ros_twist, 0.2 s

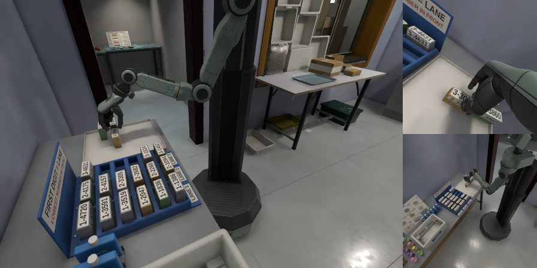R 286 -571 107, 1 -1 -100, 51 -86 2, 22, tips 19 27 149, 20 84 150, 8 52 89, -13 48 80. Base. Camera 1047 -25 587, -84 -12 -54, -13 99 -1

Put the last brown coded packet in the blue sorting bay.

twist: {linear: {x: -0.006, y: -0.001, z: -0.034}, angular: {x: 0.00, y: 0.00, z: 0.00}}
gripper: {position: 0.022}
thumb: {thumb_x: 0.000, thumb_y: 0.000, thumb_z: 0.000}
index: {index_x: 0.000, index_y: 0.000, index_z: 0.000}
middle: {middle_x: 0.000, middle_y: 0.000, middle_z: 0.000}
ring: {ring_x: 0.000, ring_y: 0.000, ring_z: 0.000}
cmd_vel: {linear: {x: 0.000, y: 0.000}, angular: {z: 0.00}}
